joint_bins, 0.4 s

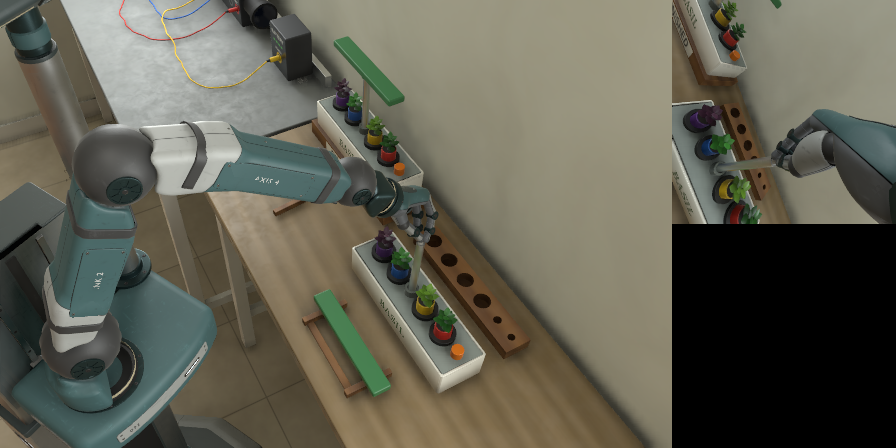R joints -59 17 107 13 -29, 359 497 246, 33 0 -94, 14 99 5, 0, tips 11 48 122, 22 51 125, 4 54 126. Torso joints 667. Base. Camera 661 -203 1154, -37 54 -76, 82 57 0

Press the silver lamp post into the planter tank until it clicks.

128 115 122 146 128 31 128 111 131 129 141 130 128 138 129 128 128 128 128
